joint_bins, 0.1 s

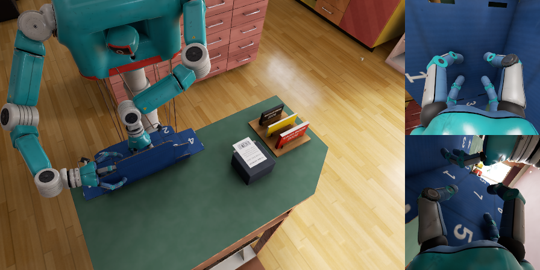R joints 30 37 -23 72 121 -72 -62, 498 -184 122, 7 97 -22, 42 17 89, 70, tips 0 -42 123, 42 0 123, 0 42 123, -36 0 122. L joints 78 -1 -89 68 63 -73 -41, 422 -93 21, 25 1 -97, 64 75 18, 54, tips 0 35 123, 31 0 123, 0 -32 123, -35 0 124. Torso joints 560. Base. Camera 1003 -132 918, -53 26 -81, 43 90 1

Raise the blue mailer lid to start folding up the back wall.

135 123 128 107 134 124 139 143 128 128 128 128 128 128 128 128 128 127 128 128 126 125 134 114 140 126 111 138 128 128 128 128 128 128 128 127 128 128 128 128 128 128 128 128
